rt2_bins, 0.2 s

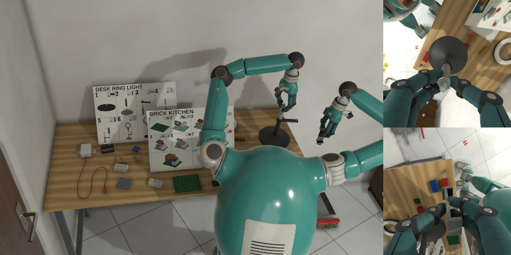R 326 -247 285, -7 20 -98, -99 -17 4, 0, tips 0 -7 145, 12 8 146, -12 8 146. L 376 -59 372, -1 2 -100, 75 66 1, 5, tips 0 11 144, 12 -14 146, -12 -9 146. Base. Camera -986 226 1416, 74 6 -67, 11 -99 3

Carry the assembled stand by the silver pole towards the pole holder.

0 128 128 128 128 128 128 255 128 128 128 128 128 128 128 128 128 128 128 128 128 128 128 255 128 128 128 128 128 128 128 128 128 108 150 143
